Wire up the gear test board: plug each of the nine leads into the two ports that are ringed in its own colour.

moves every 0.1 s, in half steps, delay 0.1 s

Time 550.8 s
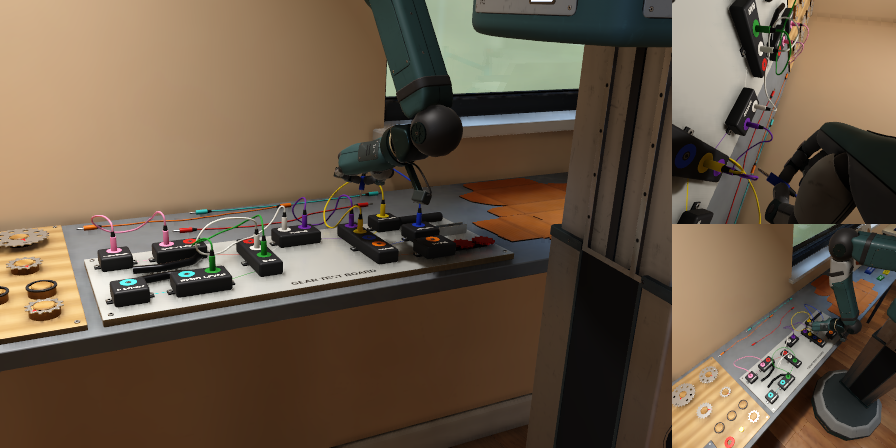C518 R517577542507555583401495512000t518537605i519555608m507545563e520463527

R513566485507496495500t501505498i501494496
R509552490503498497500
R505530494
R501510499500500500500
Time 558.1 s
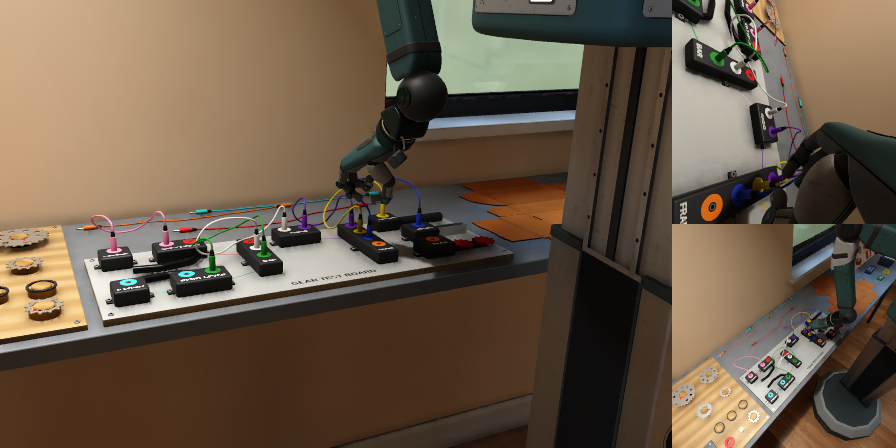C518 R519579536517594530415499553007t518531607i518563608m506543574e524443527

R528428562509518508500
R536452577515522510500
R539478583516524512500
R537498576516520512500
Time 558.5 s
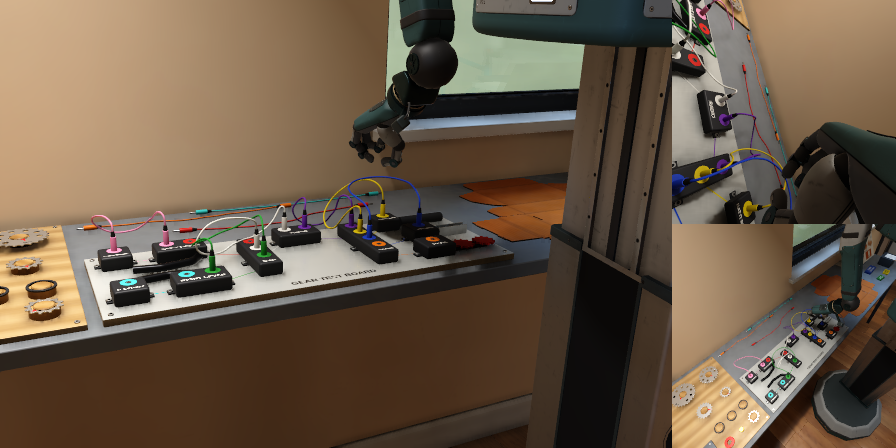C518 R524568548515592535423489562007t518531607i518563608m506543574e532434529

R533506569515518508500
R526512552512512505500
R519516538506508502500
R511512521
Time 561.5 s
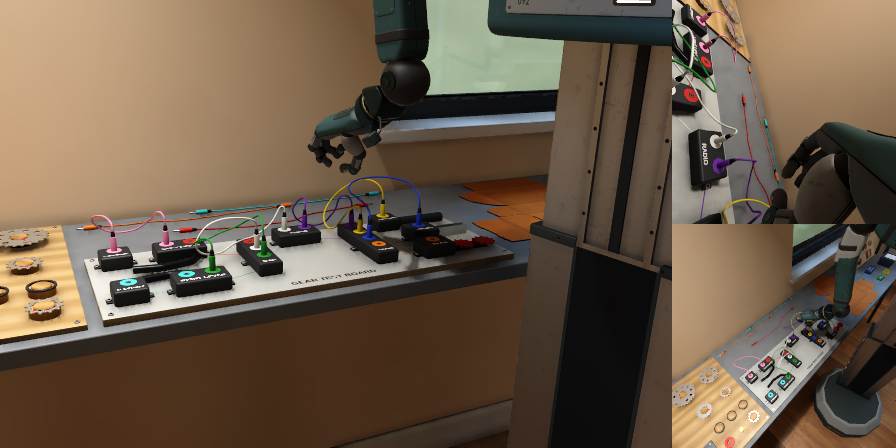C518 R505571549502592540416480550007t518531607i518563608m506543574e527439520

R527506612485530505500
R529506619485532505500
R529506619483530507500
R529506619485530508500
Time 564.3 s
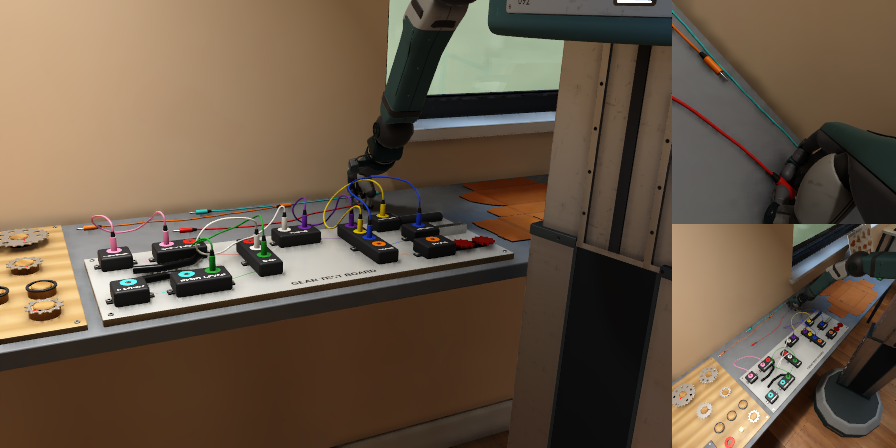C518 R518609613504599510458493590000t517536606i519558608m506543574e550489532

Rt500499499i500497498
Rt501507495i502491494m500500498
Rt502515490i503486489m500500497
R500500497t503516490i504485490m500500497
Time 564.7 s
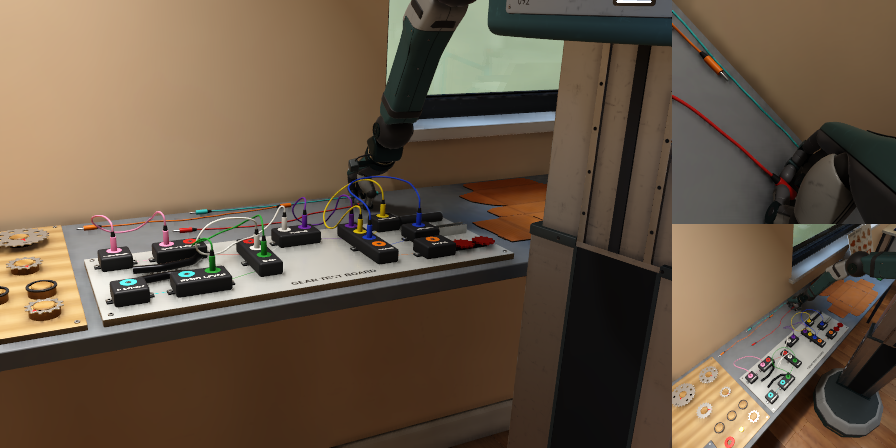C518 R518609613504599510458493590000t517536605i519555607m506543573e550489532

R501494499t502517491i503483490m500500497
R500486500m500500497
R500480500m500500497
R500476500t503517490i504484488m500500497
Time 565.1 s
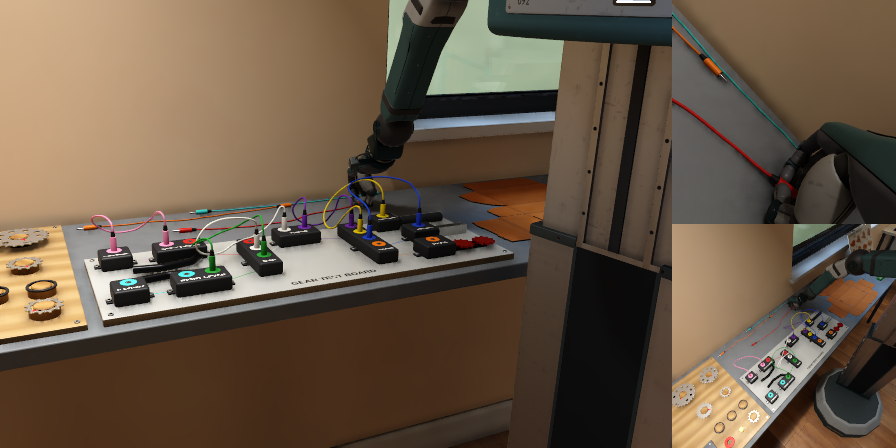C518 R518607613504599510458493590000t517537605i519554608m506543569e550486533

R499462499
R497442495499502501500m500500497
R494422489499504504500
R490408484499504507500i504484488m500500497
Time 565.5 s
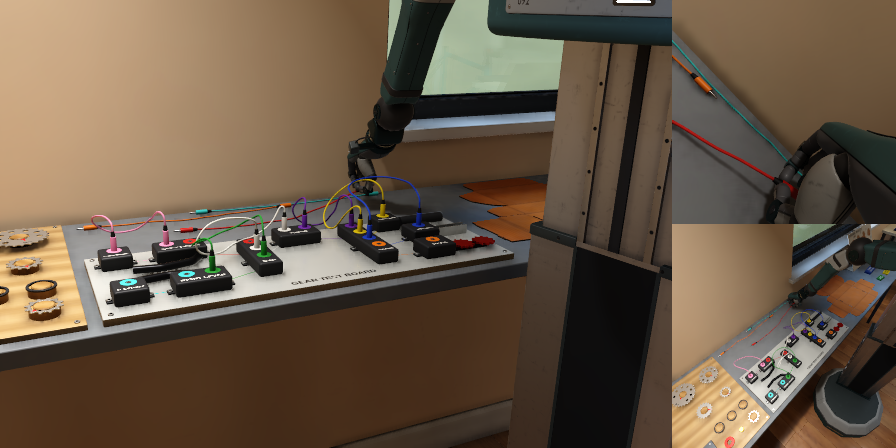C518 R518598612503599510458492591000t517537605i519554608m506543566e549477535

R484394475499506510500
R479390463498508511500
R468402442497508516500m500501499
R454424422497510521500
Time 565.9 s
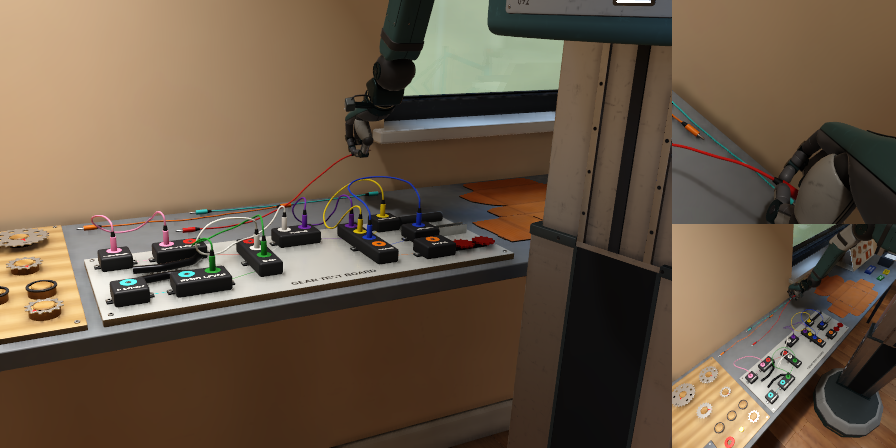C518 R514576606496599510464490593000t517537605i519554608m506543564e547453535

R443456404496510526500
R437482396495508527500
R435498392493508526500
R435502392492506527500
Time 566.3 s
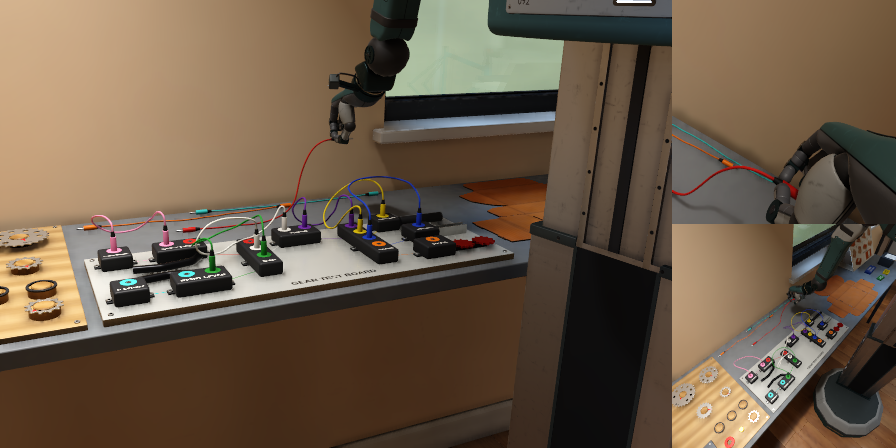C518 R502568586479597508472486595000t517537605i519554608m506544563e540439529

R435502392492504527500
R432500392492504527500
R432502392489502528500
R434502391489500528500
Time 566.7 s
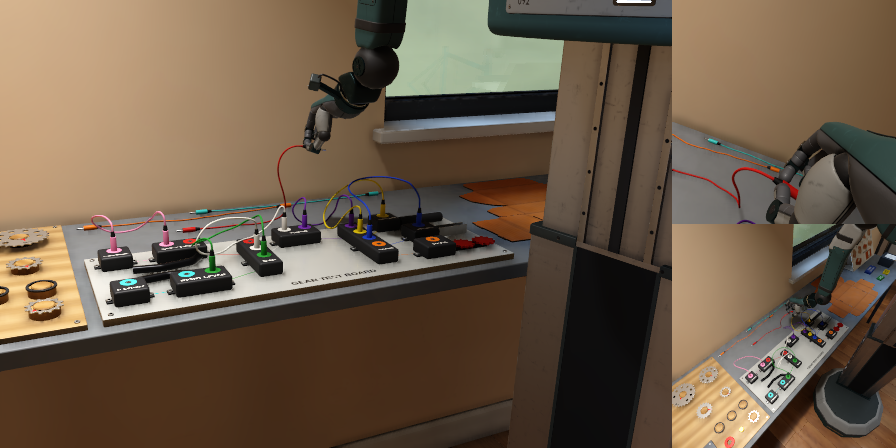C518 R487568561458591502478487597000t517537605i519554608m506544563e528438520

R435502395487500526500
R440504402486498525500
R446506413487498521500
R454508425490496518500
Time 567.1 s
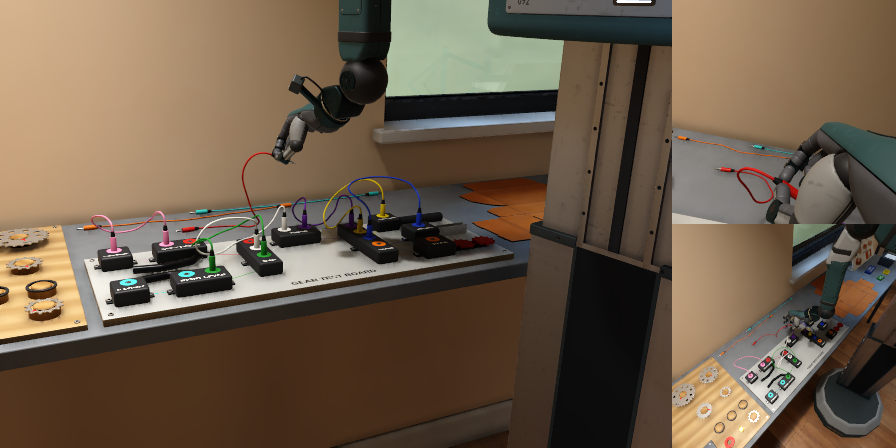C518 R475568540443582494480493598000t517537605i519554608m506544563e517441512

R464512441492496515500
R473518455494496510500
R484512475
hold
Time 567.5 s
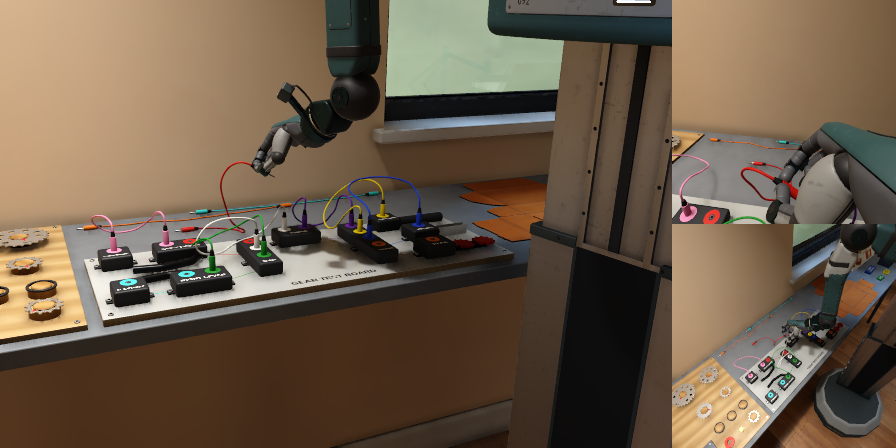C518 R469571531437577490478495597000t517537605i519554608m506544563e512445508

hold
hold
hold
hold
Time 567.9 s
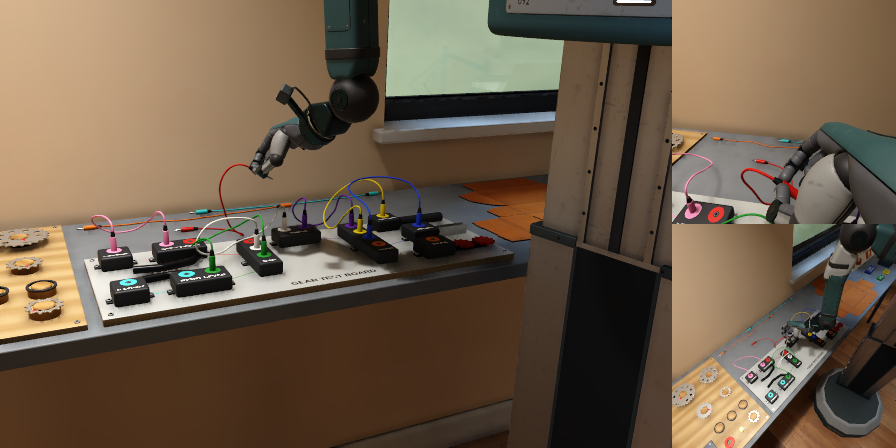C518 R469571531437577489478495597000t517537605i519554608m506544563e512445508

hold
R500500500 B503500498
B513500493
B525500486
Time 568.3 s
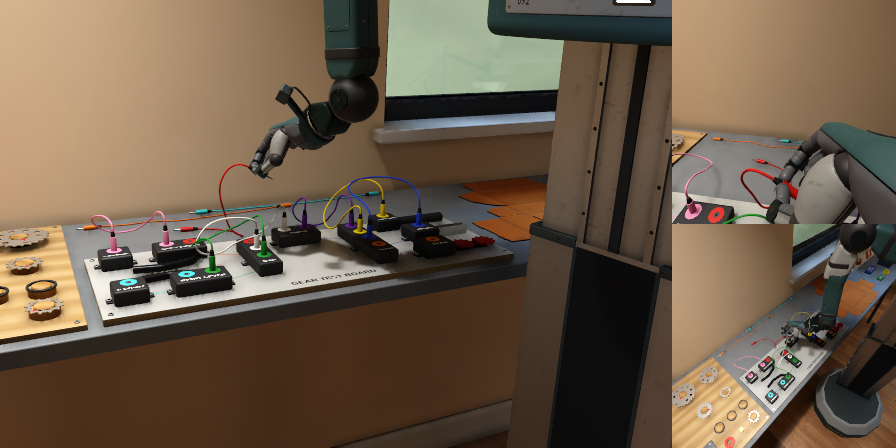C518 R468570531437577490478495598000t517537605i519554608m506544563e511445507

B538499478
B548499471
R499500501 B557498468
B563498465
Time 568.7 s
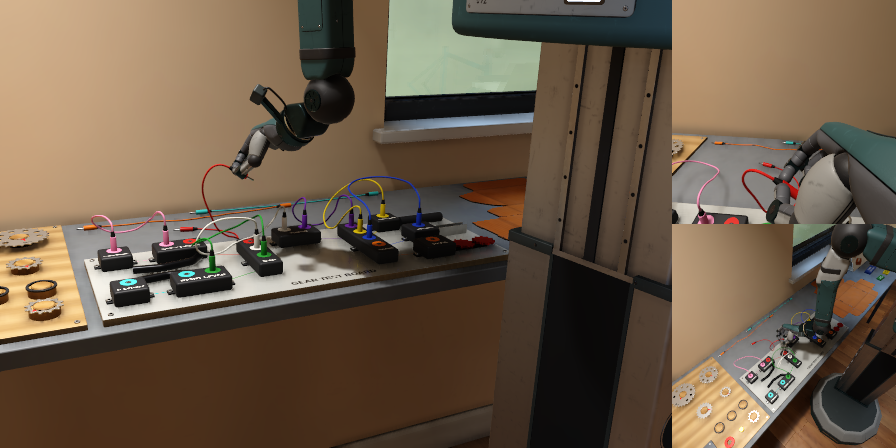C518 R457571529437577495486495599000t517537605i519554608m506544563e499445502

B566498463
B567498463
B565498463
B559498466
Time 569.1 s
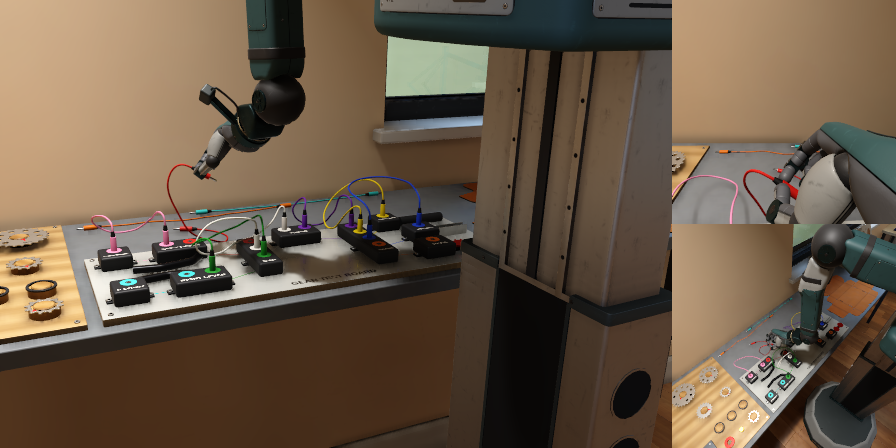C518 R442571527437577502497495600000t517537605i519554608m506544563e480445497

B551498471
B543499477
B532499483
R501500499 B519499490
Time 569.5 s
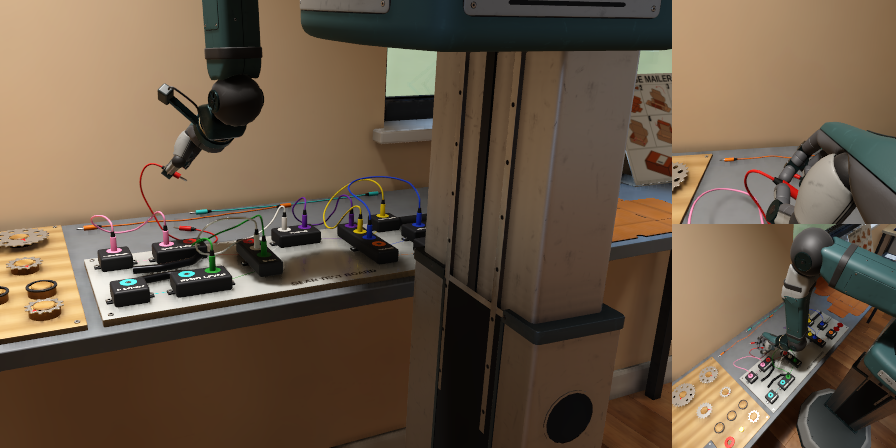C518 R432571528437577506503495600000t517537605i519554608m506544563e469445494

hold
hold
hold
hold
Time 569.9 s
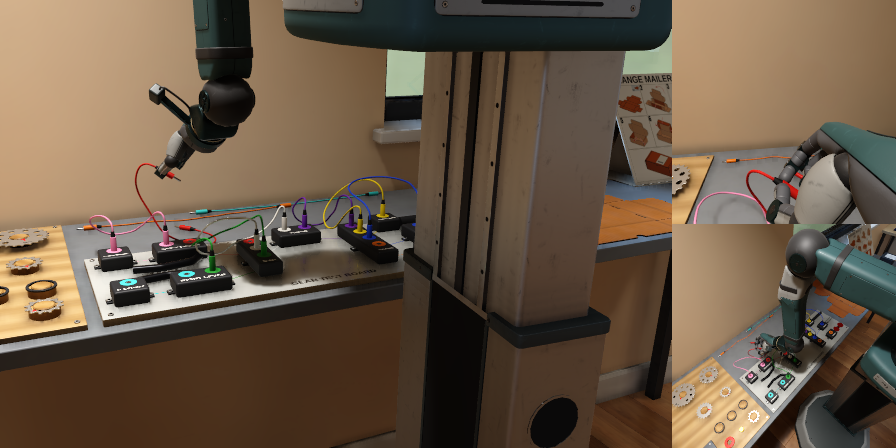C518 R431571528437577507505495600000t517537605i519554608m506544563e466445494

hold
hold
hold
B500500500
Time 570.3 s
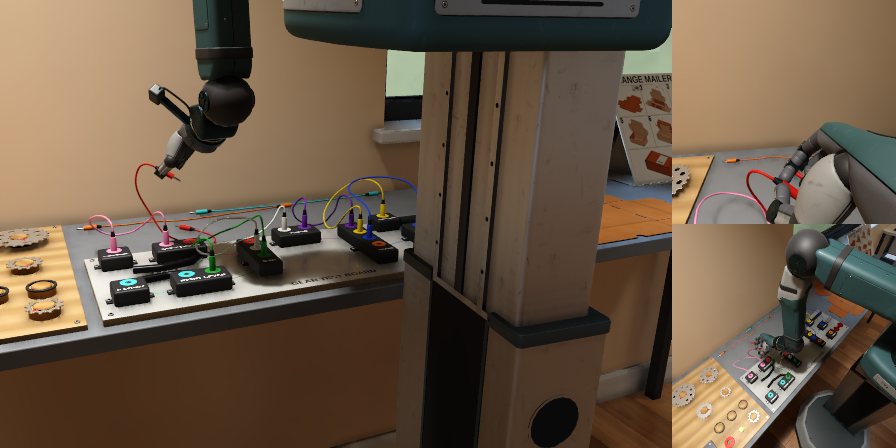C518 R430571528437577507505495600000t517537605i519554608m506544563e466445494

hold
hold
Rt504516491m500501500
hold
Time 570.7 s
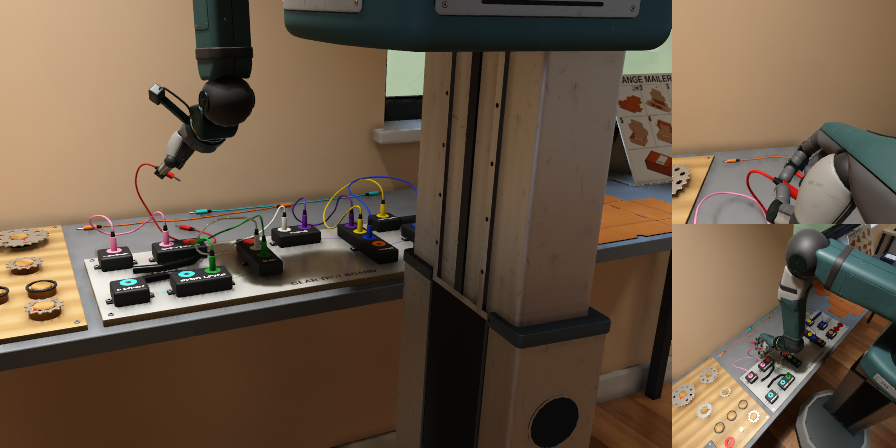C518 R430571528437577507505495600000t517537605i519554608m506544563e466445494

hold
hold
hold
hold
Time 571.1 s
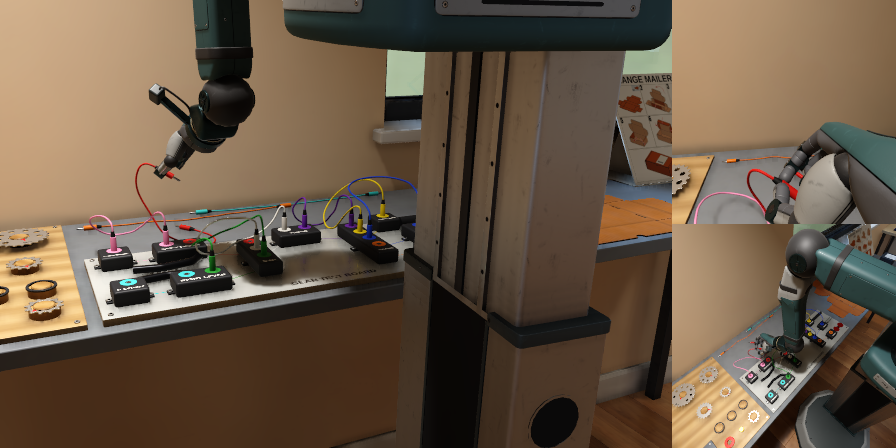C518 R430571527437577507505495600000t518537605i519554607m506545563e466445494

hold
hold
hold
hold
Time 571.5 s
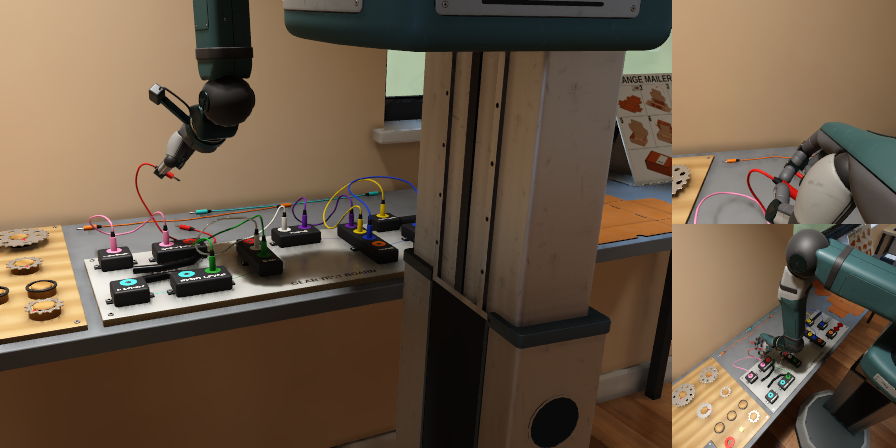C518 R430571527437577507505495600000t518537605i519554607m506545563e466445494

R517500505508506509500
R535502509516512522500
R552510511522518530500
R556518512525518532500
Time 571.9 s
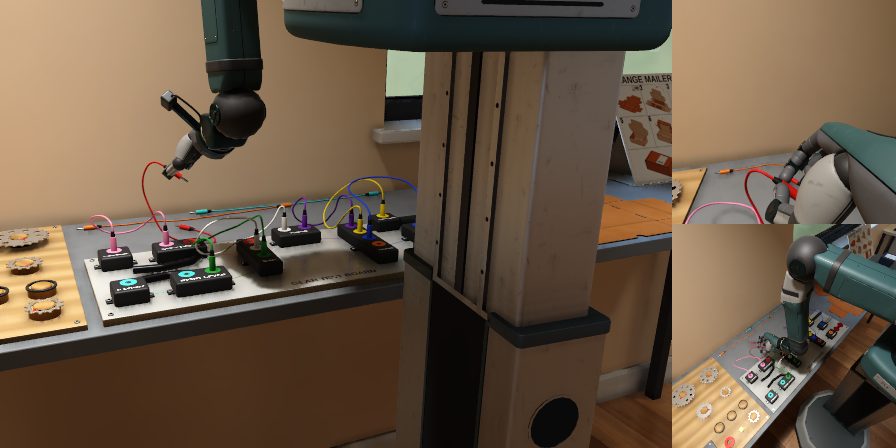C518 R435571529430570516511489599000t518537605i519554607m506545563e467449496

R549538511522516527500
R536556508514510518500
R522558506508506509500
R513548503
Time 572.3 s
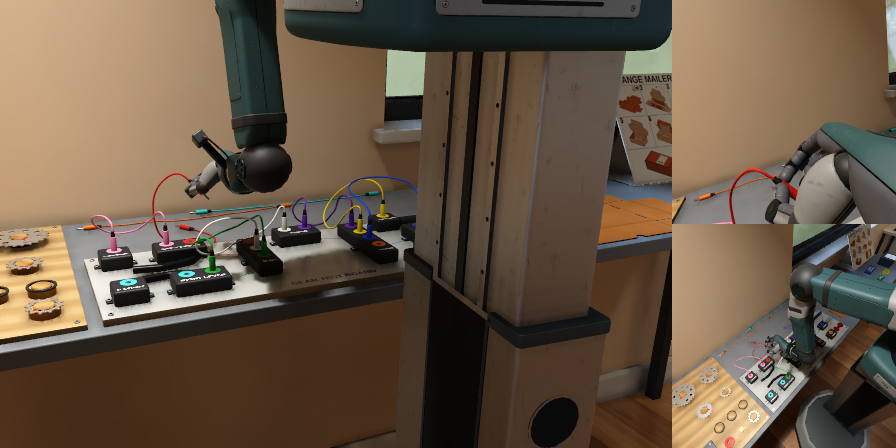C518 R443580532422554531524479595000t518537605i519554607m506545563e473473500

R507526501
hold
hold
R500500500
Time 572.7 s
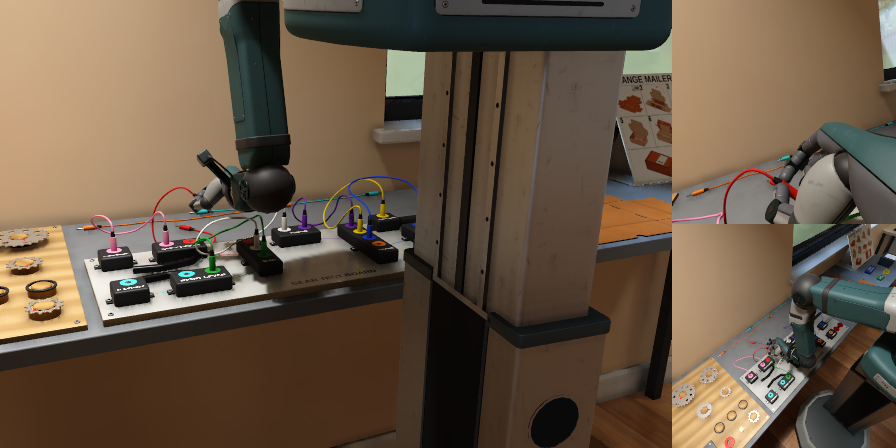C518 R444583532422554532524479595000t518537605i519554607m506545563e473476499

R500500500500500500500
hold
hold
hold
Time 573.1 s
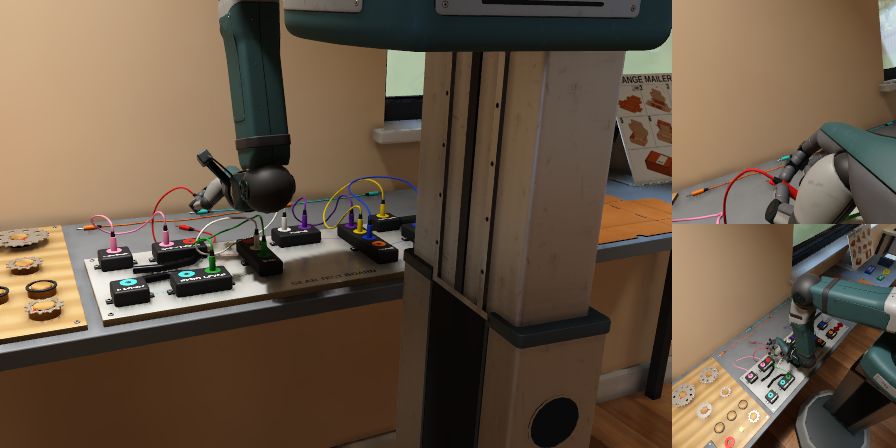C518 R444583532422554532524479595000t518537605i519554607m506545563e473476499

hold
hold
hold
hold
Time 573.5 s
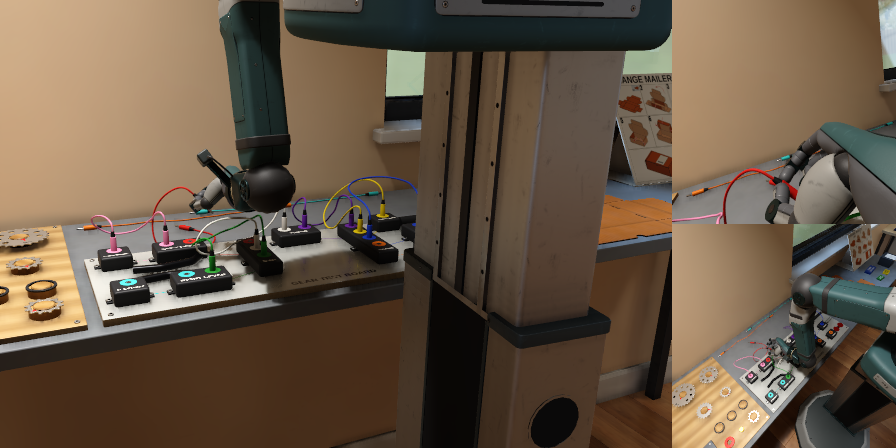C518 R444583532422554532524479595000t518537605i519554607m506545563e473476499

hold
Rt502516491i504483487
hold
hold
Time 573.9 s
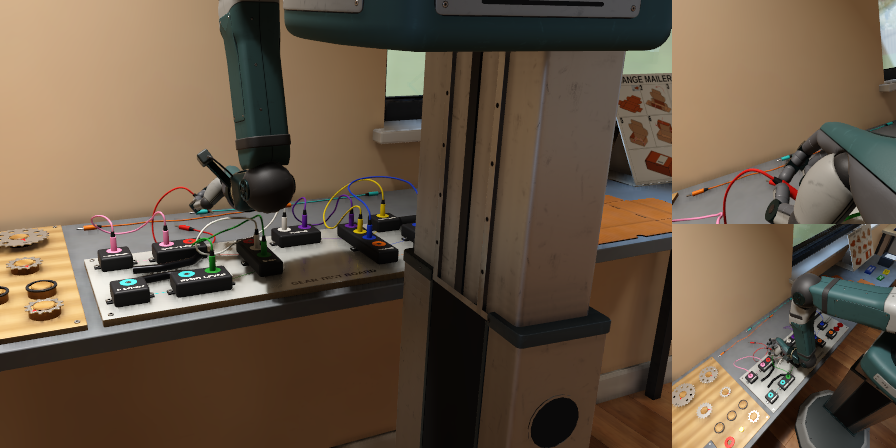C518 R444583532422554532524479595000t518537605i519554607m506545563e473476499

hold
hold
hold
hold
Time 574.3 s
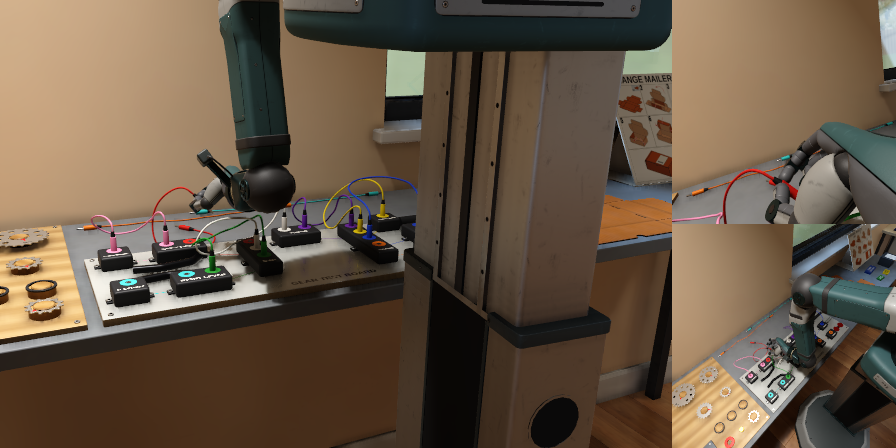C518 R444583532422554532524479595000t518537605i519554607m506545563e473476499

hold
hold
hold
hold
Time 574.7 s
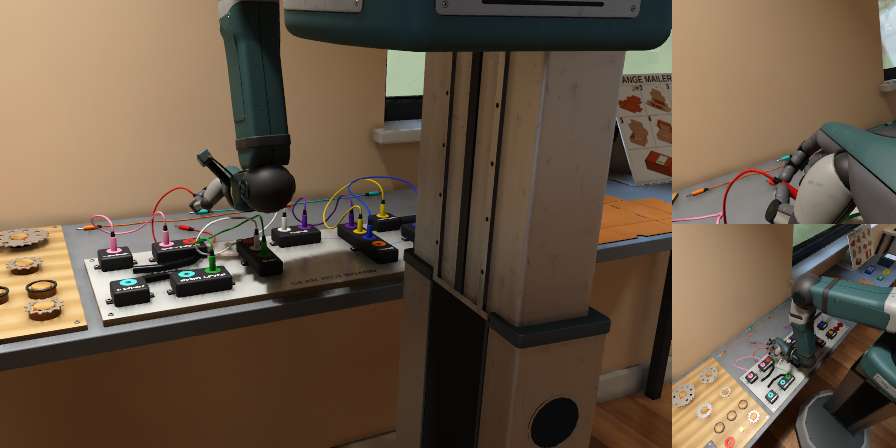C518 R444583532422554532524479595000t518537605i519554607m506545563e473476499

hold
hold
hold
hold
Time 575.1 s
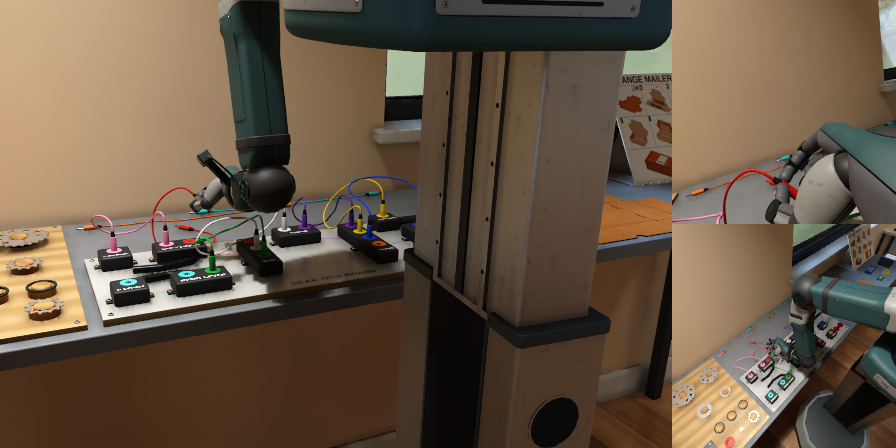C518 R444583532422554532524479595000t518537605i519554607m506545563e473476499

hold
hold
hold
R494504495498502511500
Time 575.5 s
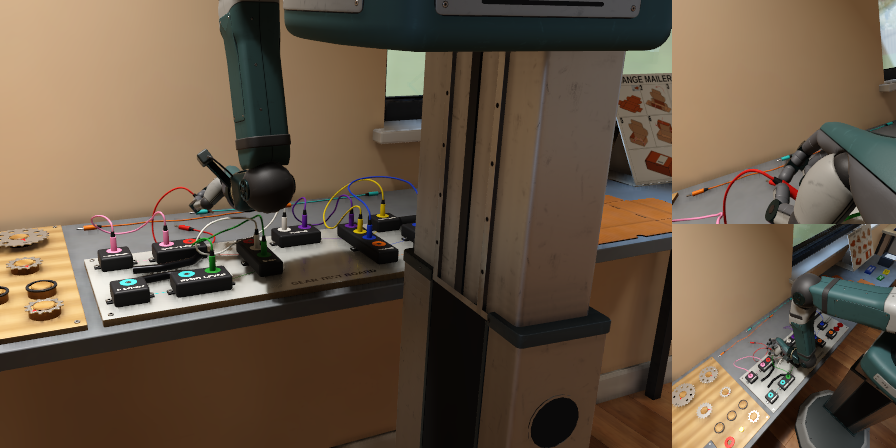C518 R444583532422554532524479595000t518537605i519554607m506545563e473476499

R488508489494504524500
R481510486491504535500
R479512484490504542500
R479514484490504542500
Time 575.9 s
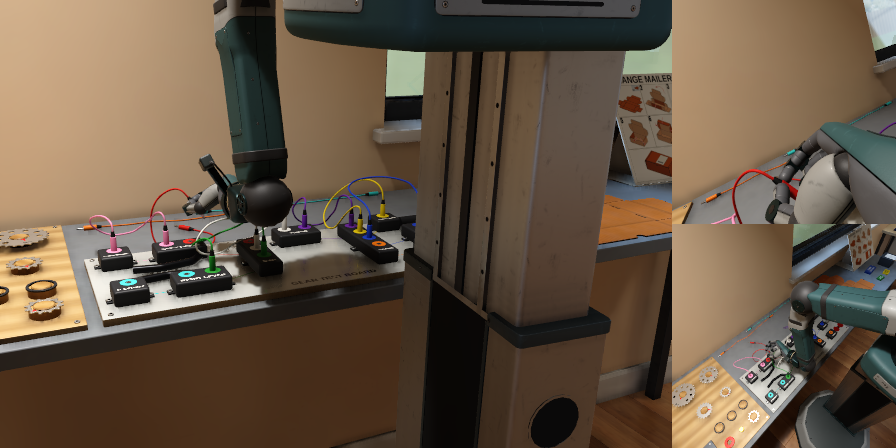C518 R441584530414540532530489595000t518537605i519554607m506545563e472481498

R484518485489502536500
R488522489493500523500
R493526493497500513500
R497520497
